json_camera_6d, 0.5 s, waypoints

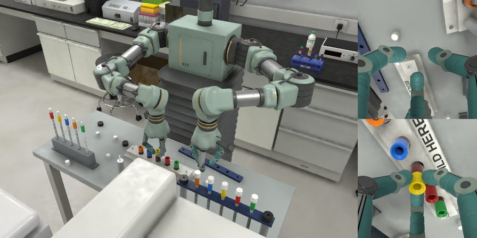R -81 124 1151, -1 82 57, 100 1 -1, 15, tips 0 -15 146, 13 8 146, -14 8 146. L 83 144 974, -1 82 57, -29 54 -79, 32, tips 0 24 147, 21 -12 147, -21 -12 147. Base. Camera 831, 1 -82 -57
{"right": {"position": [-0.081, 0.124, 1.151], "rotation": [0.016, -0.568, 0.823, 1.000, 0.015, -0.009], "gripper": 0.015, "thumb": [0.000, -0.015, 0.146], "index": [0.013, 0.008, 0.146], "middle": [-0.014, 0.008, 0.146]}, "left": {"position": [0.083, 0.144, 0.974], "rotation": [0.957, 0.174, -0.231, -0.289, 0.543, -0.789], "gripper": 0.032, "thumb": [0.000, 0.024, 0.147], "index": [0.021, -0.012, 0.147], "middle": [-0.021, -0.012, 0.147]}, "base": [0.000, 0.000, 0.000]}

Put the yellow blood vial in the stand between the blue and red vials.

{"right": {"position": [-0.082, 0.142, 1.162], "rotation": [0.016, -0.568, 0.823, 1.000, 0.013, -0.011], "gripper": 0.000, "thumb": [0.000, -0.009, 0.143], "index": [0.004, 0.003, 0.142], "middle": [-0.007, 0.004, 0.142]}, "left": {"position": [0.083, 0.144, 0.974], "rotation": [0.957, 0.174, -0.231, -0.289, 0.543, -0.788], "gripper": 0.032, "thumb": [0.000, 0.024, 0.147], "index": [0.021, -0.012, 0.147], "middle": [-0.020, -0.012, 0.147]}, "base": [0.000, 0.000, 0.000]}
